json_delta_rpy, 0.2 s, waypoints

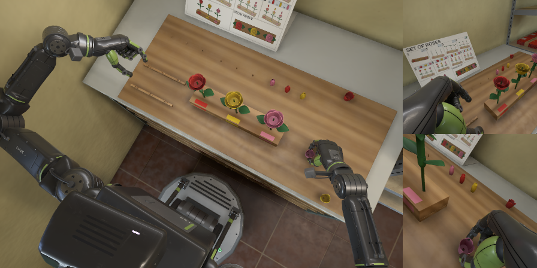R 472 -288 39, -8 24 -97, 94 34 0, 13, tips 15 28 125, 15 68 126, 7 43 69, -10 41 62, -22 40 56. L 418 315 269, -11 -52 -85, -95 30 -7, 31, tips 15 -15 125, 15 -79 126, 6 -44 74, -10 -40 66, -22 -39 59. Base. Camera 231 -142 1017, 12 22 -97, 49 -86 -14

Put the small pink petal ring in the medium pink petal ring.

{"right": {"position": {"x": 0.7, "y": 1.5, "z": 18.9}, "rotation": {"roll": 0.0, "pitch": -0.1, "yaw": 0.0}, "grip": 0.00, "thumb": {"thumb_x": 0.0, "thumb_y": 3.6, "thumb_z": -0.5}, "index": {"index_x": 0.4, "index_y": -3.8, "index_z": -0.7}, "middle": {"middle_x": -0.1, "middle_y": 0.0, "middle_z": -0.1}, "ring": {"ring_x": -0.1, "ring_y": 0.2, "ring_z": -0.1}, "little": {"little_x": 0.3, "little_y": -0.5, "little_z": 0.1}}, "left": {"position": {"x": 0.1, "y": 0.1, "z": -0.1}, "thumb": {"thumb_x": 0.0, "thumb_y": -0.1, "thumb_z": 0.0}, "index": {"index_x": 0.0, "index_y": -0.1, "index_z": 0.0}, "middle": {"middle_x": 0.0, "middle_y": 0.0, "middle_z": 0.1}, "ring": {"ring_x": 0.0, "ring_y": 0.1, "ring_z": 0.0}, "little": {"little_x": 0.2, "little_y": 0.0, "little_z": 0.1}}, "base": {"forward": -0.1, "left": 0.2, "turn_left": 0.0}}
